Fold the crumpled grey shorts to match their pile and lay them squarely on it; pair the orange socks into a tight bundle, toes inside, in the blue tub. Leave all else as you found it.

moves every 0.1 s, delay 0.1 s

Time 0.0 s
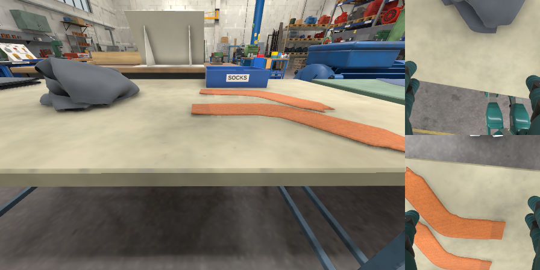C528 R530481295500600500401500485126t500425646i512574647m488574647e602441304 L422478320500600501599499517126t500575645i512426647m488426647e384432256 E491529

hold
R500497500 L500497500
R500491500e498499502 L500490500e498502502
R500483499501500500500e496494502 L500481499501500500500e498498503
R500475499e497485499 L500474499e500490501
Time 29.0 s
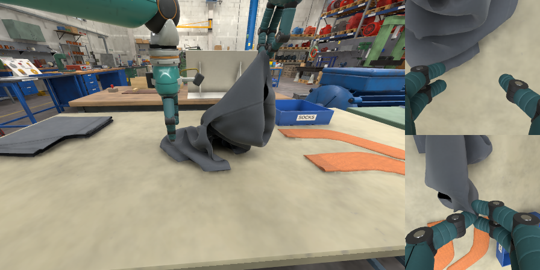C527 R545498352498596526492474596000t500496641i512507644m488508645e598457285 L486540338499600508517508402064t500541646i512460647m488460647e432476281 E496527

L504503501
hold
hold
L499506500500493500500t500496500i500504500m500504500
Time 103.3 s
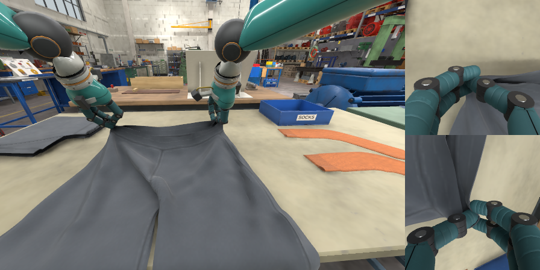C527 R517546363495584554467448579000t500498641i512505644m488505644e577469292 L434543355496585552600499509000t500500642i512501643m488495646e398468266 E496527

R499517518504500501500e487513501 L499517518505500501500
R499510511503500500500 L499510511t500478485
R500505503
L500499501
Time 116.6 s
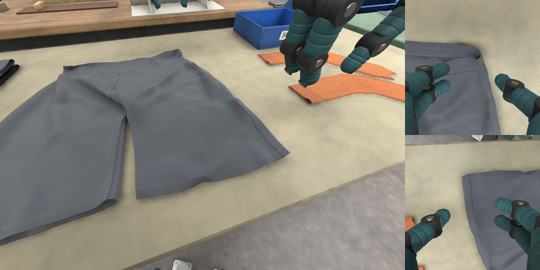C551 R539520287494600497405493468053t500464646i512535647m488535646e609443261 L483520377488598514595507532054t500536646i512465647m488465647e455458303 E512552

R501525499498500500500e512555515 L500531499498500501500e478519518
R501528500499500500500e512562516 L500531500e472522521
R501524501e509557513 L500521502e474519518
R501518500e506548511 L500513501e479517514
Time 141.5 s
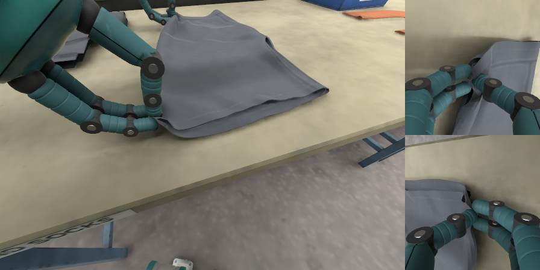C551 R490531281548586517419551471000t500496641i512508645m488508645e530453286 L480530385546582535578444528004t500511644i512490646m488490646e408471305 E512552

Rt500483504i500512502m500512502 L499500499500500502500t500509501i500492501m500492501
R499500500499500501500t500493502i500506501m500506501 L498500499499500502500t500504500i500496500m500496500
Rt500495500i500505500m500506500 L499500500t500503500i500497500m500497500
Rt500498500m500503500 L500500500500500501500t500501500
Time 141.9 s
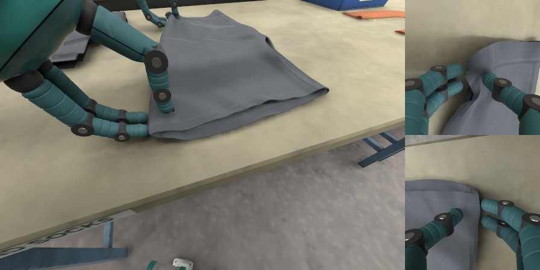C551 R490531281546587516418549471022t500480646i512519647m488519647e531453287 L479530384544583534580447528023t500521646i512481647m488481647e408471305 E512552

Ri500502500m500502500
hold
hold
R499500499500500501500t500498500i500502500m500501500 L499500500t500502500i500498500m500498500
R496499498500500502500 L496500499499500502500
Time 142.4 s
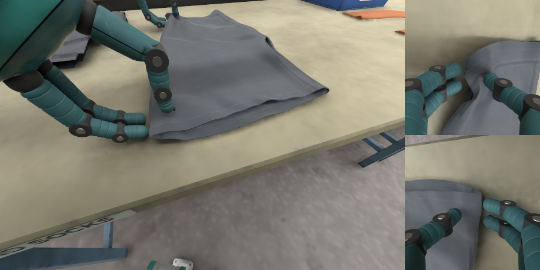C551 R489532281546587516418549471025t500478646i512521647m488521646e531453287 L479530384543583534580447528025t500522646i512479647m488479647e409470305 E512552

R492499497499500504500 L492499497498500504500t500501500
R489499497498500505500m500501500 L490499497498500505500
R489499496498500505500 L489500496498500505500
R490499496498500505500 L489499496498500505500
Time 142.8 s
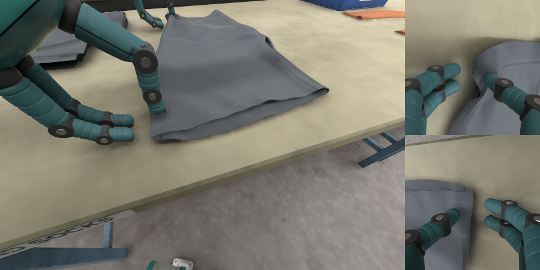C551 R486531280541590514415543470028t500476646i512522647m488522646e531453287 L476530383539587532583452529029t500523646i512478647m488478647e408469305 E512552

R491497497498500506500t500496500i500504500m500504500 L490497497498500506500t500503500i500497500m500497500
R494488503498500507500t500493500i500508500m500508500 L494488497498500507500t500508500i500492500m500492500
R499477509497500509500t500493500i500507500 L498478497498500508500
R501472511497500510500 L500473497497500508500
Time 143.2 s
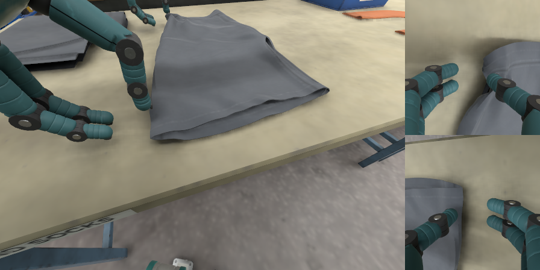C552 R482528280532594511411534469038t500472646i512527647m488527647e533453287 L472526381531591529587461531037t500528646i512473647m488473647e408466306 E512552

R501472511497500510500 L500474497497500509500
R501472511497500509500e525487505 L500474498497500509500
R501472512497500509500e522485503 L499474498497500508500
R501472512497500509500e523489503 L499474497497500508500
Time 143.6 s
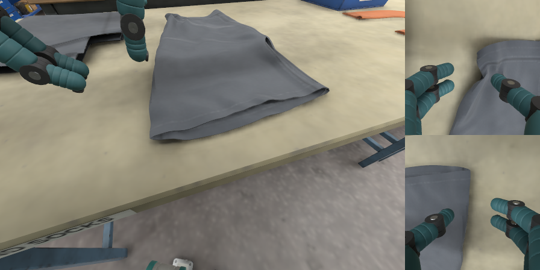C551 R482516284518598507407519467044t500469646i512530647m488530647e544447290 L471515380519595525591473532044t500531646i512470647m488470647e411459308 E512552

R501473511497500509500e521492502 L500475497497500508500
R501484506 L500485498498500506500
hold
R500500500499500500500
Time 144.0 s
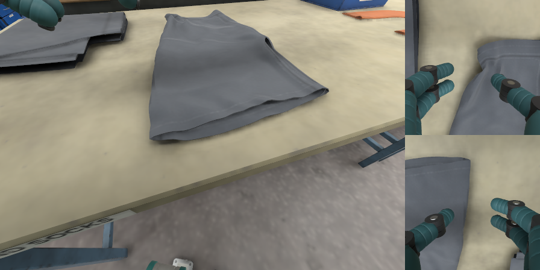C551 R482507288508600503406509467044t500469646i512530647m488530647e552444291 L471507379510597522593483533044t500531646i512470647m488470647e415453310 E512552

hold
R500500501500500500500
hold
hold
R508500507500502501500t500494500i500507500m500506500 L504499499499492498500t500508500i500492500m500492500
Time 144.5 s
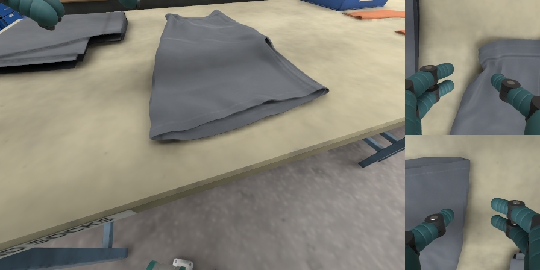C551 R482507288508600503406509467044t500469646i512530647m488530647e552444291 L471507379510597522593483533044t500531646i512470647m488470647e416453310 E512552

R515499514501503501500 L508499497498484497500t500510500i500490500m500490500
R519498517501504501500 L511498496497481498500
R519498517500504501500m500503500 L510498496497481498500
R518498518500504502500i500501500 L509498496498481497500
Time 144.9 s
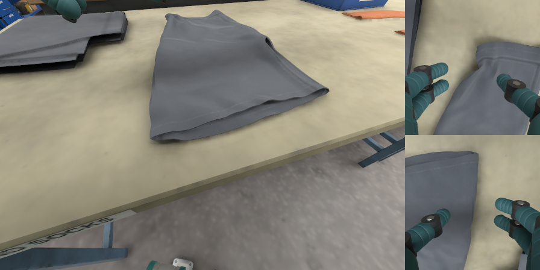C552 R487507292507600503405508470054t500464646i512536647m488535647e558444292 L474507378509597521585481550061t500539646i512462647m488462647e418453310 E512552

R517498517501504501500t500499500 L509499495498481497500
R518499517501504501500 L509499496498481498500
R518499517500504501500 L509498496497481498500
R518498517500504502500 L509498496497481498500
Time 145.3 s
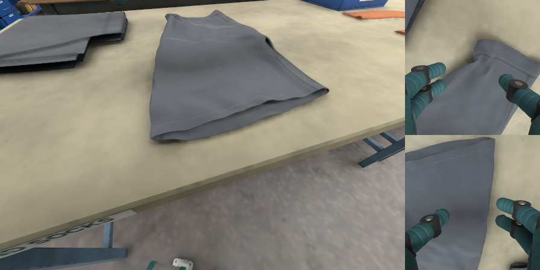C551 R495506300506600503403506476056t500463646i512536647m488536646e567445292 L478506376507598521566480572064t500541646i512460647m488460647e421452312 E512552

R518498517501504501500 L509498496498481497500
R518498517501504501500 L509499496498481497500e507496502
R518498517501504501500 L510499496497481497500
R518498517501504502500e515498497 L510498496497481498500
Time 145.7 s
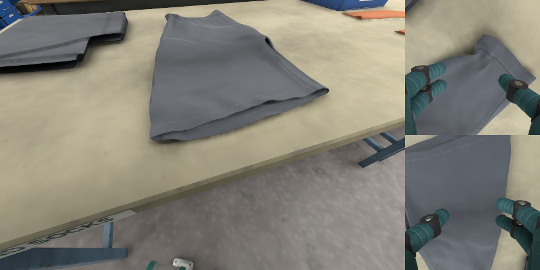C551 R503505307504600504402504482056t500463646i512536647m488536646e574445291 L482505374505598519542481589064t500541646i512460647m488460647e424451313 E512552

R518499518500504501500e515497496 L510498496498482498500
R518498518500504501500 L509498496498482498500
R518498517501504501500 L509498496497481497500
R518499517501504501500 L509499496497481497500
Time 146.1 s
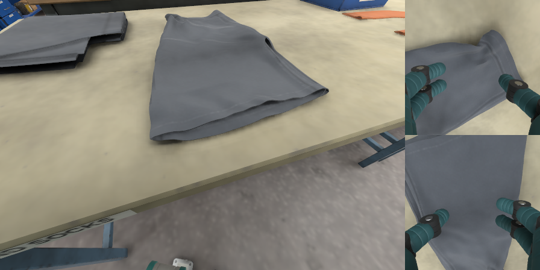C551 R510505315502600504401502488056t500463646i512536647m488536646e581445289 L486504373504599516516483597064t500541646i512460647m488460647e428451313 E512552

R518498517501504501500 L509499496498481497500
R518498517500504502500 L509499496498481498500
R518498517500504502500 L509498496498481498500
R518499517501504501500 L509498496497481497500
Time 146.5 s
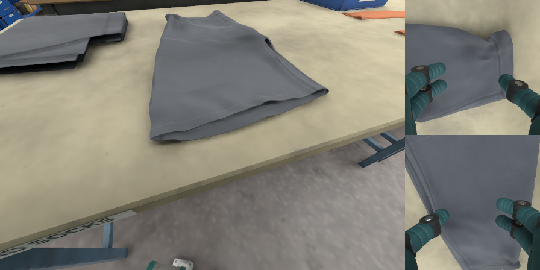C551 R518504322500600505400500494056t500463646i512536647m488536646e586446288 L490504371504599514487487598064t500541646i512460647m488460647e431451314 E512552

R518499517501504501500 L509498496497481497500
R517498517501504501500 L509498496498482498500
R518498517501504501500 L510498496498482498500
R518498517500504501500 L510498496498481497500
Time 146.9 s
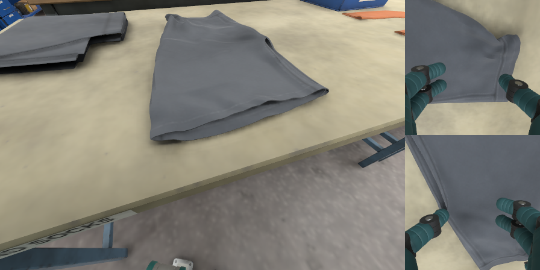C552 R526503330498600505400498500056t500463646i512536647m488536646e590446287 L494503369504599511459491591064t500541646i512460647m488460647e434451315 E512552

R518499517500504502500 L509499496497481497500
R518498517501504502500 L508499496497481497500
R518498517501504501500e505497498 L509499496498481498500
R518498518501504501500 L510498495498481498500
